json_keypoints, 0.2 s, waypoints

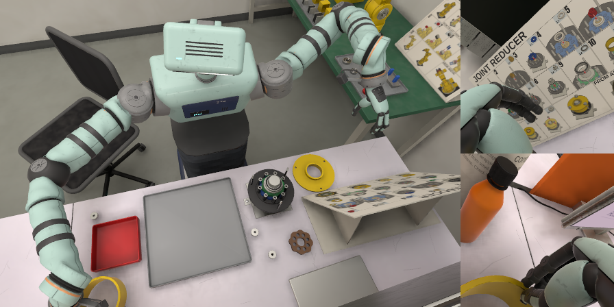R 690 -446 68, -4 5 -100, 62 -78 -6, 0, tips 13 33 104, 20 44 106, 5 44 104. L 381 425 243, 0 0 -100, -93 -36 0, 62, tips 13 -2 105, 20 -77 105, 6 -76 105. Base. Camera 732 -68 832, -49 12 -86, 23 97 1
{"right": {"points": [694.2, -451.8, 187.4, 683.7, -437.9, 68.2, 696.2, -453.4, 67.0], "thumb": [12.5, 33.2, 103.8], "index": [20.0, 43.7, 105.8], "middle": [4.6, 44.3, 104.5]}, "left": {"points": [381.0, 425.4, 363.1, 343.0, 410.8, 243.1, 419.4, 439.9, 243.2], "thumb": [12.7, -2.1, 104.5], "index": [20.2, -76.5, 105.2], "middle": [5.7, -76.5, 105.4]}, "base": [0.0, 0.0, 0.000]}

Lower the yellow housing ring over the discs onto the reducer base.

{"right": {"points": [686.3, -425.0, 211.8, 674.7, -412.0, 92.7, 688.4, -426.6, 91.4], "thumb": [18.5, 67.4, 82.2], "index": [14.7, 24.3, 95.6], "middle": [3.9, 28.4, 94.7]}, "left": {"points": [380.6, 425.9, 363.0, 342.7, 411.2, 242.9, 419.1, 440.3, 243.1], "thumb": [12.7, -2.4, 104.6], "index": [20.2, -76.7, 105.2], "middle": [5.7, -76.6, 105.4]}}
